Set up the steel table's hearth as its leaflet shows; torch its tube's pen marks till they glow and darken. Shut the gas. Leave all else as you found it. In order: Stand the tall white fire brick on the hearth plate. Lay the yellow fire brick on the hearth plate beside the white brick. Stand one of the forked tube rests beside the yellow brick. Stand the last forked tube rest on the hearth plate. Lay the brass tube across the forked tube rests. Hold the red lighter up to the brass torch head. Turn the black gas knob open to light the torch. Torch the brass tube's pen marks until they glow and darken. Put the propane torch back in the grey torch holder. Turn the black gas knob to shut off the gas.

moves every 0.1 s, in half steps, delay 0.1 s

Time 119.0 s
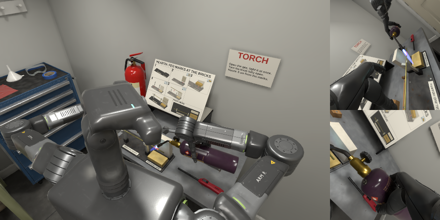C537 R533668392517595475544515589064t515511626i521592627m504589625r488593621l473593608e585614346 L448671449541587528409539515095t515509624i524398625m507398625r490460566l479461559e353628386

R532492484511504523500
R542492481511504529500
R542494481511504529500e552518413
R540494483511504529500e546514410
R535494486511502527500e533514418
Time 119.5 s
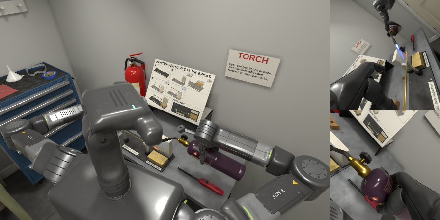C537 R541668389494598484543517589064t514511626i521592627m504589625r488593621l473593608e596619329 L448671448541587528409539515095t515509624i524398625m507398625r490460566l479461559e353628386

R519492492508502515500e516508452
R507492495e508502481
Re500498500
Rt502524498m500491498r500499500
hold
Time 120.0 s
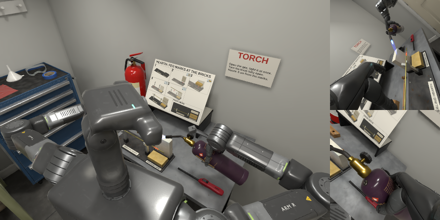C537 R544668387484598488542518589064t514511626i521592627m504589625r488594621l472594608e601621317 L448671448541587528409539515095t515509624i524398625m507398625r490460566l479461559e354628386

hold
hold
R511490507503500510500
R522486516509500521500
R533484524514502531500
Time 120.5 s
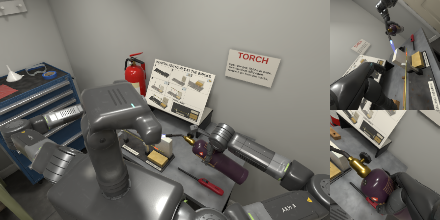C537 R545668389479597489541519589064t514511626i521591627m504589625r488593621l473594608e601621316 L448671449541587528409539515095t515509624i524398625m507398625r490460566l479461559e354628386

R538484534517502538500
R537484542519504542500
R532484553521504540500
R520484568521504538500t503525498r500494500l500501500
R508486586519504538500e493524529
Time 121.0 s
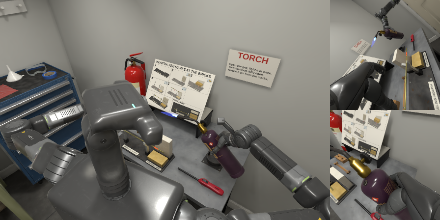C537 R553665401446584505537518591064t513511626i520591627m504589625r488593621l472594608e603627304 L448671448541587528409539515095t515509624i524398625m507398625r490460566l479461559e354628386

R493488595518506532500t505525498r500497500l500499500e486522556
R483490599515506524500r500500501e480526569
R480490585512504519500l500501500e479520563
R481490565510504515500r500497500
R490490533
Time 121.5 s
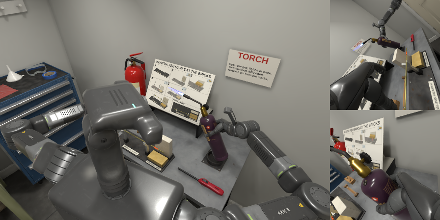C537 R550664427427565518536515592064t514511626i520592627m504589625r488593622l472594607e599634318 L448671449541587528409539515095t515509624i524398625m507398625r490460566l479461559e353628386

R497490508502502502500r500496500
Rr500498500
hold
R500492496
hold
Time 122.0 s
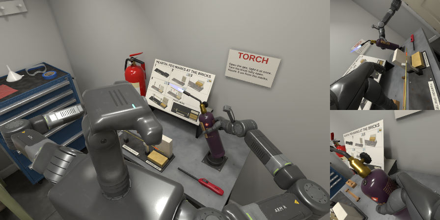C537 R549664430425563520536515592064t514511626i520592627m503589625r487592621l472595607e598635321 L448671448541587528409539515095t515509624i524398625m507398625r490460566l479461559e353628386

R500500498502498500500
R500512498502494502500
R500522498502492504500
R500524498502496504500
R507518491507498509500
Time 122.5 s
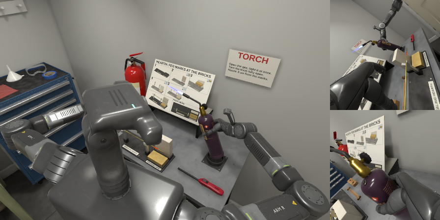C537 R548668430423561518533514594064t514511626i520592627m503589625r487592621l472595607e597638322 L448671449541587528409539515095t515509624i524398625m507398625r490460566l479461559e353628386

R518504482512500517500
R531496474517500524500
R539496469519500528500
R541500471519500526500
R535496476517500522500
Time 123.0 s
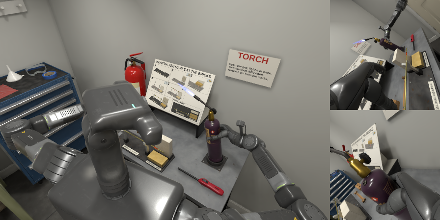C537 R554670425413542524530508595064t514511626i520591627m503589624r487592621l472595607e597648313 L448671448541587528409539515095t515509624i524398625m507398625r490460566l479461559e353628386

R520494484512500515500
hold
R500492498t506525498i500486501l500499500
R500492498
hold
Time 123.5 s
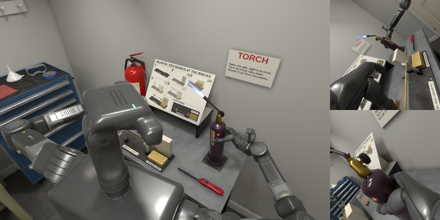C537 R558670423409532527530504595064t514511626i520591627m503589624r487592621l473594607e595655308 L448671449541587528409539515095t515509624i524398625m507398625r490460566l479461559e353628386

R505500493502500504500
R514516486505500511500
R518522484505500511500
hold
Rm501492499r499499500l500501500
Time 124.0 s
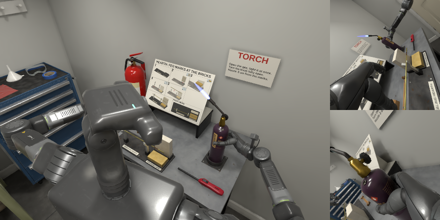C537 R561673421407525528530503595064t515511626i520591627m503589624r488592621l473594607e593660306 L448671448541587528409539515095t515509624i524398625m507398625r490460566l479461559e353628386

hold
hold
R500500498500500500500t502513500i500493501m500496500 L517496492490490497500
Rt499500500i499500500m499500500r501500500 L537494486477480493500
Rt500499500i500501500m500501500r501501500l500501500 L554492480468470488500
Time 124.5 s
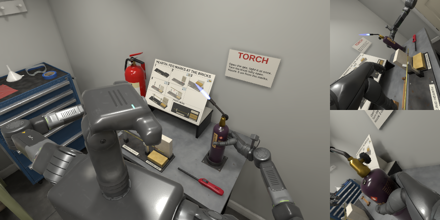C537 R561673421407525528530502595065t516510626i520592627m504589625r487592621l472595607e592661306 L450671448541587525409541508095t515509624i524398625m507398625r490460566l479461559e354629386

R500500498498500500500t500499501i500501501m500502500r500502500l500502499 L562492479460464487500
Rt501500501m500502500r500503500l500502499 L562492479460464487500
Rt501500501i500501500m500503500r500504500l500504498 L558494481462466486500e514502520
R498500500500500500500t501502501i500499500m500504500r500504500l500505498 L554494480464466488500e519504522
R498500498t502504501i500499500 L552492480466468488500e518512520
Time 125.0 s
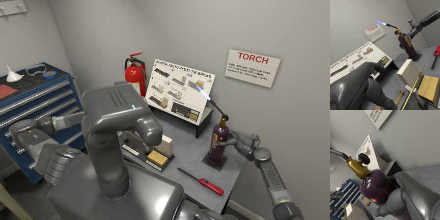C537 R561673421407525528530503595079t514501626i520598627m503592625r487596621l473596607e593660306 L466670442546588508418546465095t515509624i524398625m507398625r490460566l479461559e357632391

R498500498t502507501 L550494480466470488500e520522520
Rt502510502 L554494482464468488500e529544521
Rt502510502 L558494481460466487500e537560522
Rt502511502i499498501 L566494480458464485500
Rt502513502 L574494479456462485500
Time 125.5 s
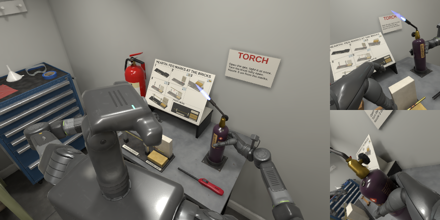C537 R561673421407525528530503595083t515498626i520599626m503595625r487598621l473599605e592661306 L482668436556583494439536430095t515509624i524398625m507398625r490460566l479461559e364640396

Rt502514502 L584492480456462483500
Rt501512501i499495501 L592494481457466481500
Rt501511501 L599496482459474481500
L601496486464482482500
Rt500508500i499495501 L600496490472490483500
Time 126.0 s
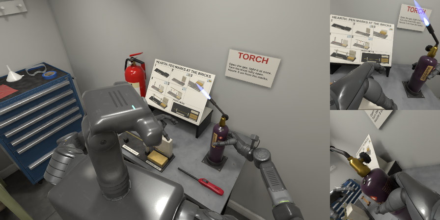C537 R561673421407525528530503595075t516506627i520599626m503595625r487598621l473599605e593661306 L507667430572567482467510406095t515509624i524398625m507398625r490460566l479461559e387662403

Ri499494502 L600498494478498482500
Rt499507501 L602500498484506482500e589522506
Ri499493502 L601498502490510481500e581510507
L587498504494512483500
Rt500512501 L571500504496512486500
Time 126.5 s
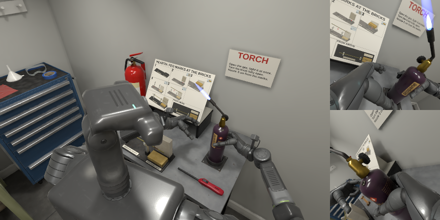C537 R561673421407525528530503595080t515502627i520598626m503595625r487598621l473599605e592660306 L535666429580551469465499406095t515509624i524398625m507398625r490460566l479461559e413670406

Rt500513501i499493502 L541498503
L514496500502502496500
Ri499492502 L498496500
Rt500511501 L494498501500500500500
Ri500492502
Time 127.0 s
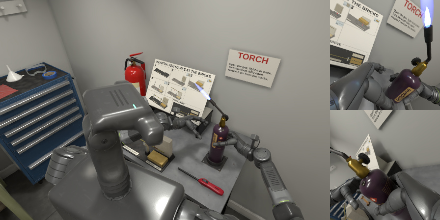C537 R561673421407525528530503595077t515504627i519598627m503595625r487598621l473599605e592660306 L543666429581547465461500408095t515509624i524398625m507398625r490460566l479461559e422671406

Rt500511501 L498498498
Rt500512501
Ri499491502
hold
Ri499491502
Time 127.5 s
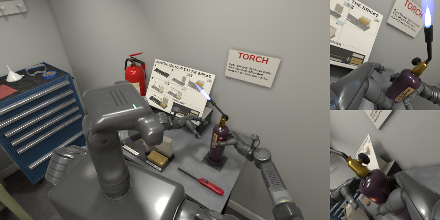C537 R561673421407525528530503595077t515504627i520598627m503595625r487598621l473599605e592660306 L543666429581547465461500408095t515509624i524398625m507398625r490460566l479461559e422671406

Rt500513501
hold
Ri499491502
hold
Ri499490502
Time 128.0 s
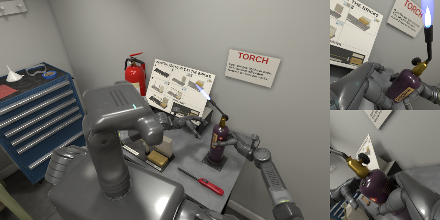C537 R561673421407525528530503595077t515504627i520597627m503595625r487598621l473599605e592660306 L543666429581547465461500408095t515509624i524398625m507398625r490460566l479461559e422671406

R521498491505502509500t500514501
R554500482511506521500e488524483
R580500474513508529500i500490502 L513504492
R585502472514508531500e475542491 L533516486
R558504481511506523500t497514501e475538497 L548526480
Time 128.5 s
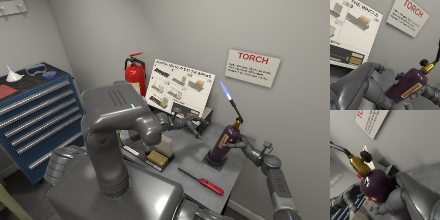C537 R573672417406508533533501594077t517504627i519597627m503595625r487598621l473599605e590664304 L545667428581547465460500408095t515509624i524398625m507398625r490460566l479461559e423671406

R523498491 L554530476
Rt498515501 L554528476
L548528476
Rt500516501 L542524479
L534520482
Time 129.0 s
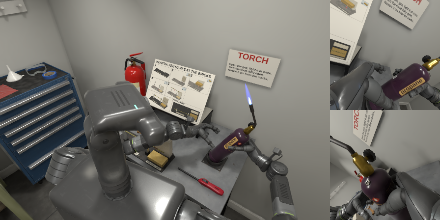C537 R578673415406500535535501594077t514504627i519597627m503595625r487598621l473599605e587669303 L560675422581547465460499408095t515509624i524398625m507398625r490460566l479461559e435675401

R500494500t501516501 L521512487
Rt501516501i502490502
L498496498
Rt502517501
hold
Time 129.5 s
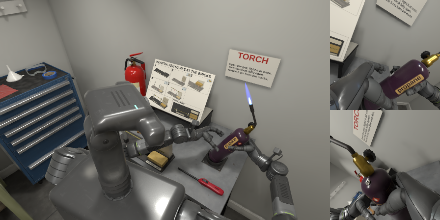C537 R578673415406500535535501594076t514505627i519597627m503595625r487598621l473599605e587669303 L564678420581547465461500408095t515509624i524398625m507398625r490460566l479461559e440677398

hold
Rt503517501i502490502
L494496499
hold
L496498500
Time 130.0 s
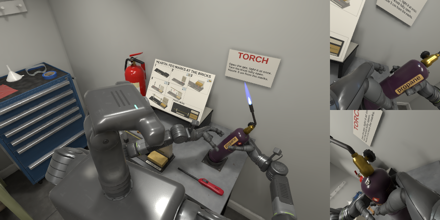C537 R578673416406500535535501594076t514505627i520597627m503595625r487598621l473599605e587669303 L564677420581547465461500408095t515509624i524398625m507398625r490460566l479461559e440677398

Rt503517501
hold
R496492498 L494494499
R488492501499502492500 L482488504
R480490504496502484500 L471482509e476488515
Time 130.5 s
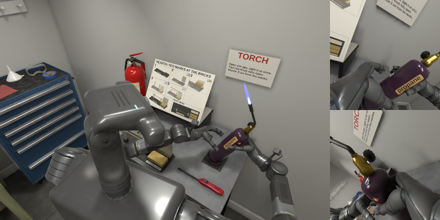C537 R578673416406500535535501594076t514505627i520597627m503595625r487598621l473599605e587669303 L563677421581547465461500408095t515509624i524398625m507398625r490460566l479461559e440677399

R473488507493500479500t503517501 L461478515
R469490510491500475500 L454474518
R467490510491500475500t504518501 L452472520
R467492508491500475500 L456472517502502500500
R469494508493500475500i500489502 L463478514
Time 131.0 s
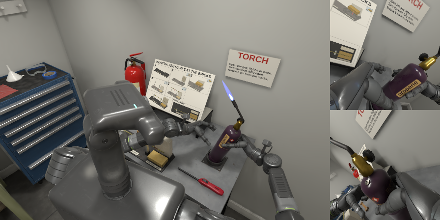C537 R571672418408520534535501594076t515505627i521597627m503595625r487598621l473599605e591664302 L553671426581547465461500408095t515509624i524398625m507398625r490460566l479461559e431674403

R471496507493500477500 L471482509
R473498507491500479500 L484488504
R475498507492502481500
R478498505494502483500i499489502
R482498504496500486500
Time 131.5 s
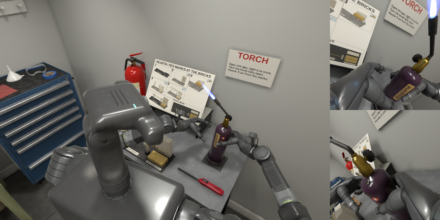C537 R564673421414540533536501593075t515506627i521597627m503595625r487598621l473599605e595656304 L548669428581547465460500408095t515509624i524398625m507398625r490460566l479461559e426672405

Rt503516501
R496496498
hold
Ri500487502
hold
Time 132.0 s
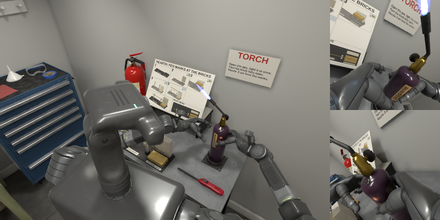C537 R562674421416544532536501593076t516506627i520598627m503595625r487598621l473599605e596654305 L548669427581547465460500408095t515509624i524398625m507398625r490460566l479461559e426672405

Rt503507500i501492501m500507500r500507500l499504498
Rt502499500i501497501m500512501r500509500l499507496
Rt502494499i502500500r500506500l499505497
Rt502491498i502503499m501505500r500503500l500502499
Rt501491498i501503499
